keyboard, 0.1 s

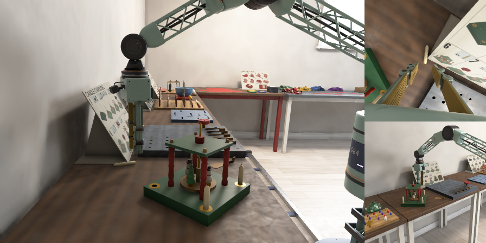R -160 304 930, 0 100 0, -39 0 92, 52. Camera 381, 1 22 97, 100 -3 0

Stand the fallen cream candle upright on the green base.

> x28
